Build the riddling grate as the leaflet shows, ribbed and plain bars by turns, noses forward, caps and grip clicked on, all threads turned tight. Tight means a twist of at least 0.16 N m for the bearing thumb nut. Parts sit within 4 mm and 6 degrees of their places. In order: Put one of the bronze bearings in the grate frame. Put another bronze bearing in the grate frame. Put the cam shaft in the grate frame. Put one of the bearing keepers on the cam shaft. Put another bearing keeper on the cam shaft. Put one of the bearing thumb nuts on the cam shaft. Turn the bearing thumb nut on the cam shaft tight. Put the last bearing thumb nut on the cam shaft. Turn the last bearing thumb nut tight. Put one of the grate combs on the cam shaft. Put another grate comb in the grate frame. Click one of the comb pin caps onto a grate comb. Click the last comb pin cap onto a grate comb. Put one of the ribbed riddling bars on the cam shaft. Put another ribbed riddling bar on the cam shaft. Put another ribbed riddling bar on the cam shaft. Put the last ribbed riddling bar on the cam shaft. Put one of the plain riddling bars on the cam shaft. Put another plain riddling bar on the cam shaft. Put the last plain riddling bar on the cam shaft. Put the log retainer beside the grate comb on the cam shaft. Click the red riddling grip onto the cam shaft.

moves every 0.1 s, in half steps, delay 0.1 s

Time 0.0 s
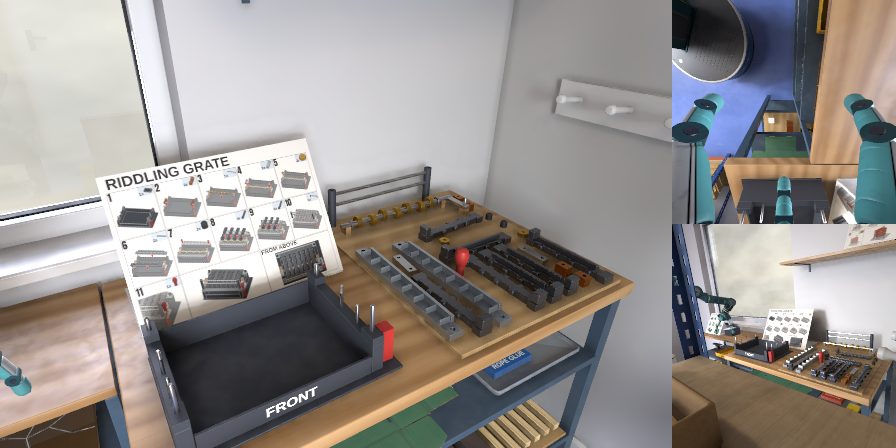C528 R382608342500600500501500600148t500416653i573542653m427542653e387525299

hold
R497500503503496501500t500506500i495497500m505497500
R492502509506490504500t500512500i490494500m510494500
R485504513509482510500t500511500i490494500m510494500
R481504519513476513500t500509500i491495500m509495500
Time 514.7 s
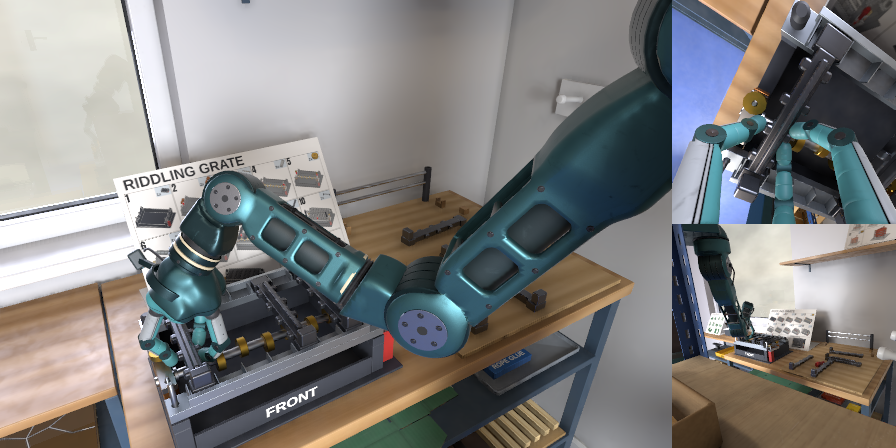C528 R448612373491599510586503550027t500466653i514508650m486508649e526578352

Rt500499499i503501500m497502500
Rt500497499i503502500m496502500
hold
Rt500497500m499501500
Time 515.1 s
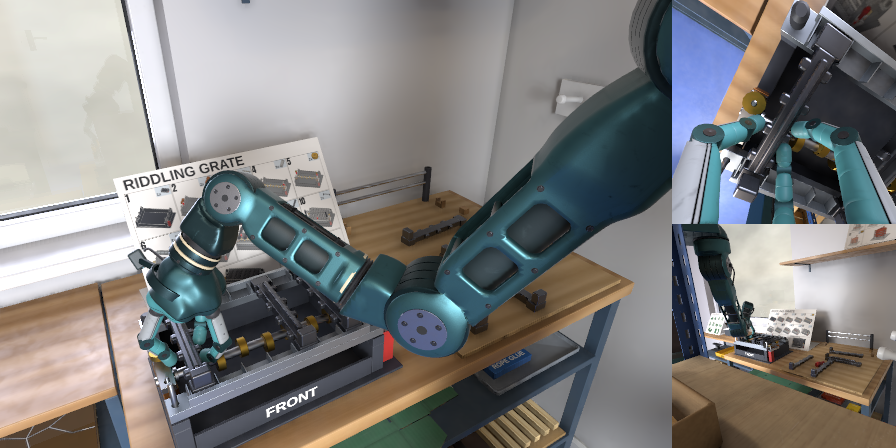C528 R448612373491599510586503550033t500465653i517510650m483510649e526578352

hold
R501492498
R502478496t500497501
R507462503t500499500i507504501m494504502
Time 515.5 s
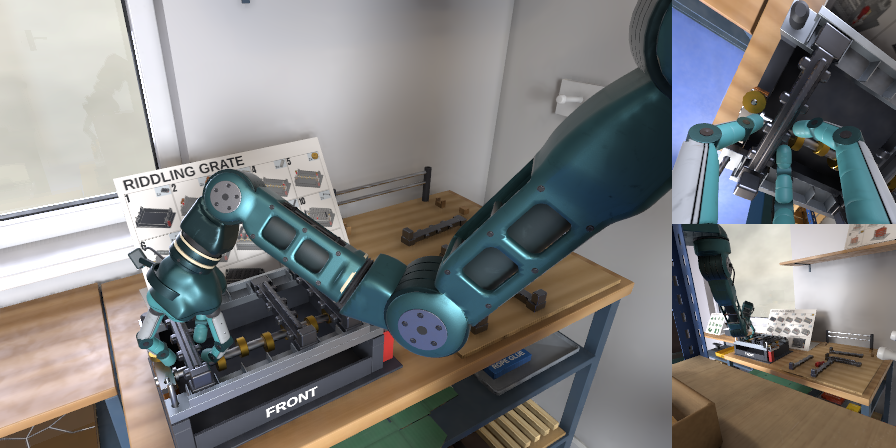C528 R448611373491599510586503550036t500463652i518511650m482510649e526578352

R520452513500502500500t500502500i508505502m492505503
R541452531500506500500t500505500i508505502m492505503
R564464549500508500500m495503502
R579478564499512497500t500503500m497502501
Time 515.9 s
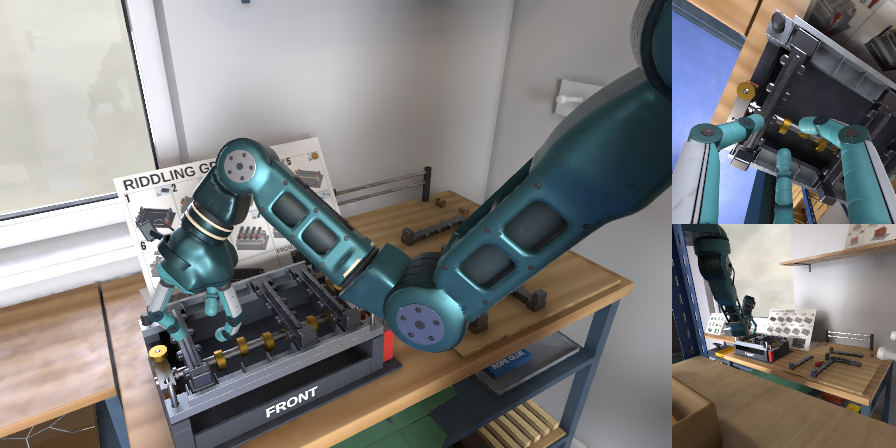C528 R454602377491599510588503548046t500465653i526515652m474515652e526578353

R586488569499518497500
R586492569497524497500i501501501
R588496568497528497500
R587498570499532497500
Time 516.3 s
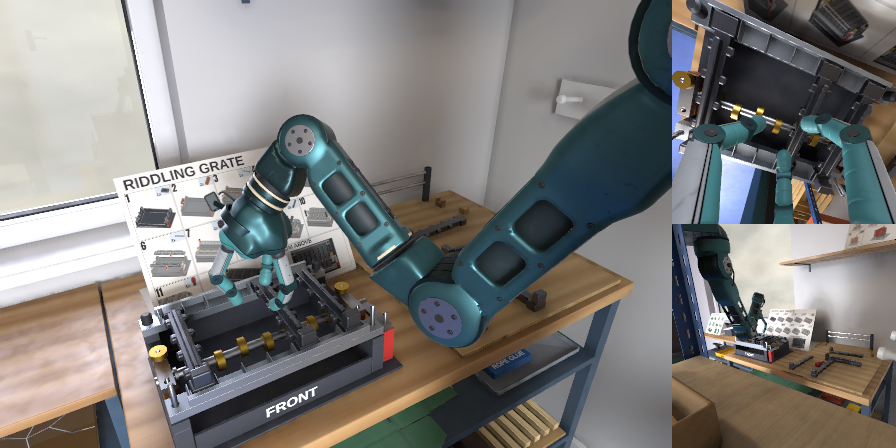C528 R472599391493599510593503536048t500467653i528516652m472516652e534580358

R586500569498536499500
R587500570496538498500
R587502570497540497500
R587500570497540497500
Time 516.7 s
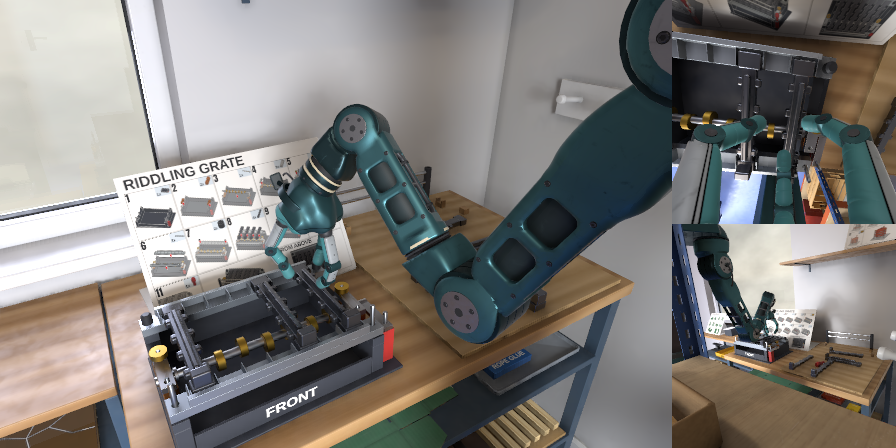C528 R490599405496600509599503510048t500467653i528516653m472516652e543582361

R586500569498538499500
R587500570498538499500
R587500570498538499500
R587500570496538498500
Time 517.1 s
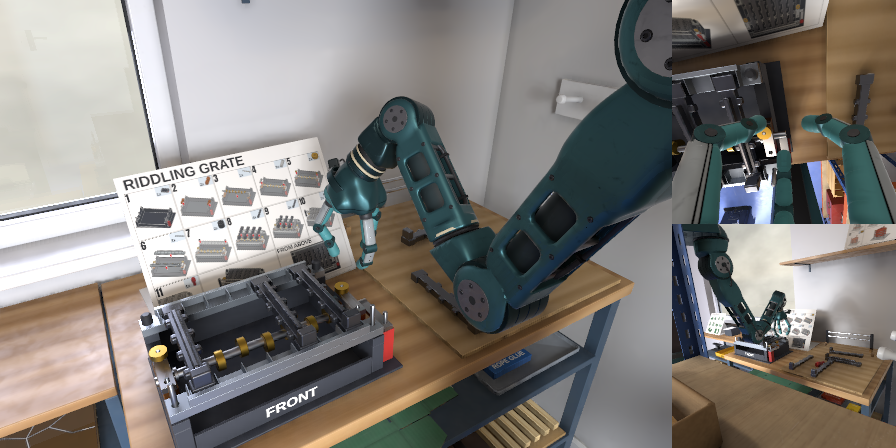C528 R509600420499600507598502482048t500467653i528516653m472516652e550583365

R586500569496538498500
R587500570498538499500
R587500570498538499500
R587500570498538499500
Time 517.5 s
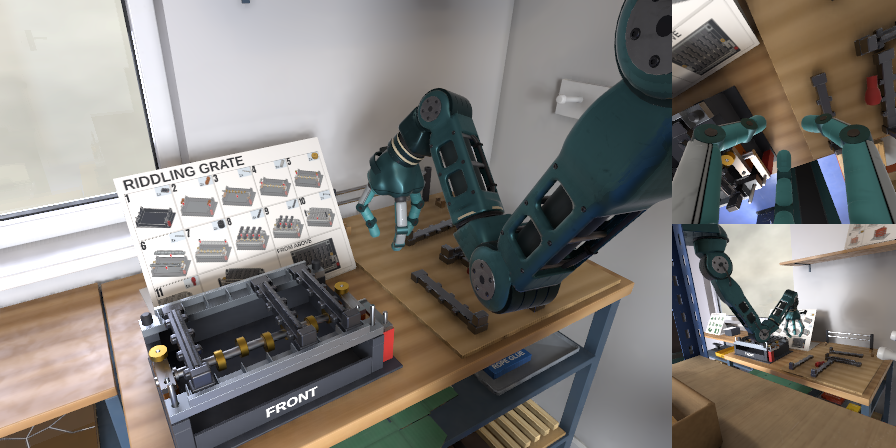C528 R527600434500600504590502456048t500467653i528516653m472516652e556581371

R587500570498538499500
R588500568498538499500
R586500568499538502500
R586502569499536502500
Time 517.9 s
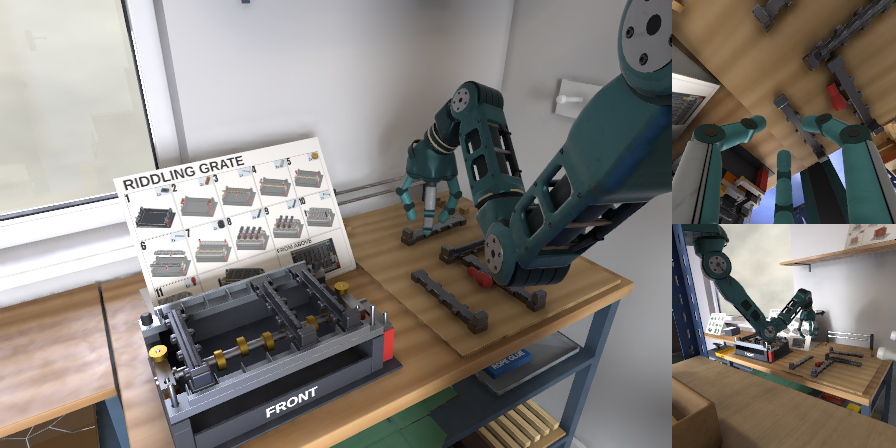C528 R545600449501600502575500433048t500467653i528516653m472516652e562577379

R586508569500534500500
R586518568500530500500
R583530566500524500500
R574544560500518500500
